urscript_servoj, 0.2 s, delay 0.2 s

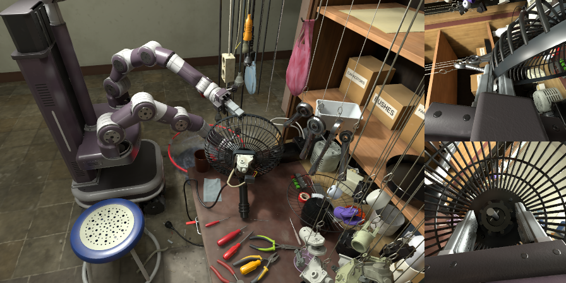R joints -7 62 49 30 69 -106 88, 576 -328 163, 21 -88 43, -68 19 71, 61. L joints -34 30 26 63 -58 -34 -60, 567 -275 328, 46 -88 -15, 20 27 -94, 11. Torso joints 188. Camera 280 -1108 915, 16 75 -64, 98 -20 0
servoj([-0.1199, 1.0747, 0.8628, 0.5262, 1.1968, -1.8489, 1.5279]) # right
rq_move(91) # right
servoj([-0.5876, 0.5291, 0.4563, 1.1005, -1.0091, -0.5944, -1.0424]) # left
rq_move(226) # left
set_torso([0.188])

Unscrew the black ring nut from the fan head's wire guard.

servoj([-0.1178, 1.0815, 0.8584, 0.5221, 1.1918, -1.8526, 1.5282]) # right
rq_move(161) # right
servoj([-0.5892, 0.5288, 0.4511, 1.1038, -1.0202, -0.5814, -1.0330]) # left
rq_move(234) # left
